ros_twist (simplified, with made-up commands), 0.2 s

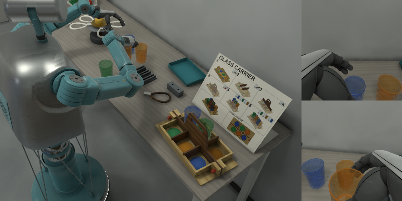R 556 156 166, 16 58 -80, 97 -26 1, 70, tips 16 5 124, 21 91 125, 4 90 125. L 600 300 201, 22 -60 -77, -94 -34 0, 91, tips 15 6 124, 21 -99 126, 4 -100 125. Base. Camera -169 -1024 1086, 44 57 -70, 80 -60 1

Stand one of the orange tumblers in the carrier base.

right_twist: {linear: {x: 0.000, y: 0.000, z: 0.000}, angular: {x: 0.00, y: 0.00, z: 0.00}}
right_gripper: {position: 0.055}
right_thumb: {thumb_x: -0.001, thumb_y: -0.006, thumb_z: 0.000}
right_index: {index_x: 0.000, index_y: 0.001, index_z: 0.005}
right_middle: {middle_x: -0.001, middle_y: 0.010, middle_z: 0.003}
left_twist: {linear: {x: 0.000, y: 0.000, z: 0.000}, angular: {x: 0.00, y: 0.00, z: 0.00}}
left_gripper: {position: 0.090}
left_thumb: {thumb_x: 0.000, thumb_y: 0.000, thumb_z: 0.000}
left_index: {index_x: 0.000, index_y: 0.000, index_z: 0.000}
left_middle: {middle_x: 0.000, middle_y: 0.000, middle_z: 0.000}
cmd_vel: {linear: {x: 0.003, y: -0.267}, angular: {z: 0.00}}
